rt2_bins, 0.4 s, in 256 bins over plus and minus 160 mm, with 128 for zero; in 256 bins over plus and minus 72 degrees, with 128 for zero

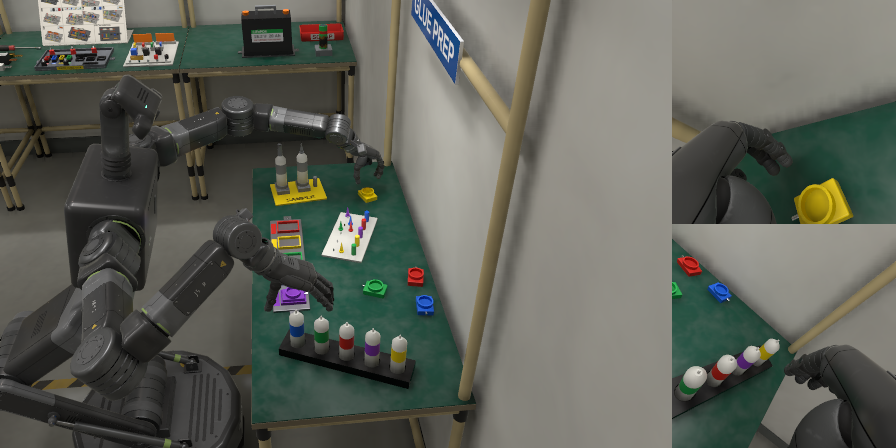R 450 -368 1022, 0 0 -100, 100 9 0, 96, tips 15 -12 123, 21 106 124, 4 106 125, -13 107 122, -28 104 102. L 720 389 827, 0 0 -100, -90 -43 0, 58, tips 15 -10 124, 24 -83 126, 6 -84 125, -10 -40 66, -22 -39 59. Base. Camera 423 -1284 1898, 9 80 -60, 99 -11 0

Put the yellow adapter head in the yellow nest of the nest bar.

0 128 128 128 128 128 128 0 128 128 128 128 128 128 128 128 128 128 128 128 128 128 128 129 127 120 128 128 127 100 128 128 128 128 128 128 128 128 128 128 128 128 128 128 128 128 128 128
